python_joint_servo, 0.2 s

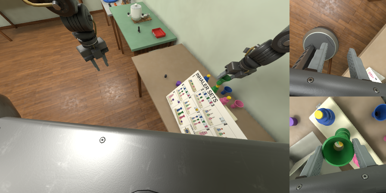R joints 107 60 -113 103 -71 -2 -47, 531 -441 1081, 21 0 -98, 0 -100 0, 56. L joints 123 36 -117 118 -72 20 34, 470 261 1171, 0 0 -100, 71 -71 0, 40. Torso joints 861. Camera 114 5 1538, 47 4 -88, 9 -100 0
right.servo_j([1.868, 1.040, -1.978, 1.803, -1.232, -0.033, -0.818])
right.gripper.move(0.056)
left.servo_j([2.139, 0.636, -2.034, 2.057, -1.263, 0.345, 0.585])
left.gripper.move(0.040)
torso.move(0.861)

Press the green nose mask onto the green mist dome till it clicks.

right.servo_j([1.867, 1.065, -1.980, 1.813, -1.233, -0.039, -0.834])
right.gripper.move(0.046)
left.servo_j([2.139, 0.636, -2.035, 2.057, -1.263, 0.344, 0.584])
